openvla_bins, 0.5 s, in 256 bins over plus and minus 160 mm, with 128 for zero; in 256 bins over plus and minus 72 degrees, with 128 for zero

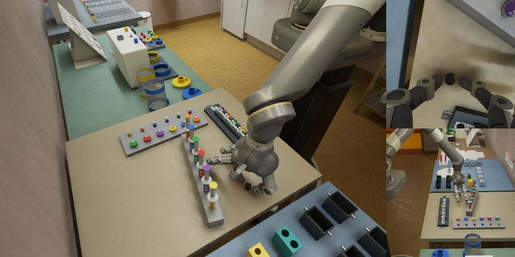R 161 158 643, 4 71 70, -68 -50 54, 29, tips 0 -27 176, 30 125 157, 0 25 178, -30 125 157. Base. Camera 599, -4 -71 -70

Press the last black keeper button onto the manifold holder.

128 130 130 128 128 128 34 128 132 128 128 128 128 128 124 128 128 128 128 128 128 128
